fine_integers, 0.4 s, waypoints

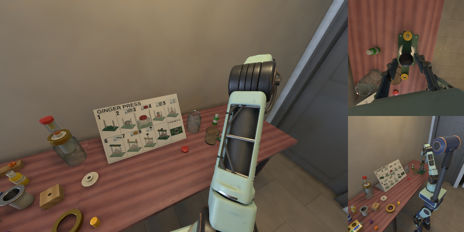R 481 -436 1141, 5 -10 -99, -88 -48 0, 57. Base. Camera 4 114 1574, 78 -19 -60, -24 -97 0
48077,-43578,114086,26490,-15668,1487,5728,0,0,0

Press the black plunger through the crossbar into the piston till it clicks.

48079,-43579,115184,26490,-15671,1480,5722,1,1,0
